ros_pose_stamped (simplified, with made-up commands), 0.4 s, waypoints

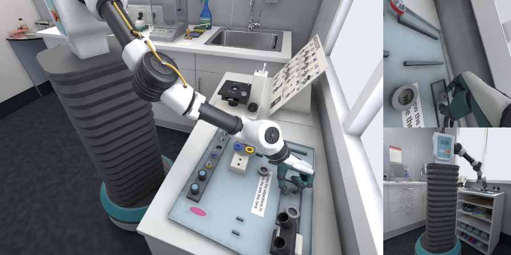R 210 -810 844, -22 -36 -91, 86 -51 -1, 17, tips 15 24 124, 15 70 125, 7 43 74, -10 40 66, -22 39 60. Base. Camera -227 -880 1382, 48 60 -65, 77 -64 -3
pose: {position: {x: 0.2102, y: -0.8098, z: 0.8435}, orientation: {x: 0.848, y: 0.484, z: -0.188, w: 0.104}}
gripper: {position: 0.0173}
thumb: {thumb_x: 0.0148, thumb_y: 0.0241, thumb_z: 0.1243}
index: {index_x: 0.0147, index_y: 0.0697, index_z: 0.1253}
middle: {middle_x: 0.0066, middle_y: 0.0431, middle_z: 0.0737}
ring: {ring_x: -0.0096, ring_y: 0.0398, ring_z: 0.0659}
little: {little_x: -0.0215, little_y: 0.0389, little_z: 0.0598}
base: {forward: 0.0000, left: 0.0000, turn_left: 0.000}

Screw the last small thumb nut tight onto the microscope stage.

pose: {position: {x: 0.2102, y: -0.8096, z: 0.8404}, orientation: {x: 0.848, y: 0.484, z: -0.188, w: 0.105}}
gripper: {position: 0.0127}
thumb: {thumb_x: 0.0148, thumb_y: 0.0291, thumb_z: 0.1243}
index: {index_x: 0.0147, index_y: 0.0647, index_z: 0.1253}
middle: {middle_x: 0.0065, middle_y: 0.0435, middle_z: 0.0731}
ring: {ring_x: -0.0097, ring_y: 0.0398, ring_z: 0.0660}
little: {little_x: -0.0214, little_y: 0.0389, little_z: 0.0598}
base: {forward: 0.0002, left: 0.0002, turn_left: 0.000}
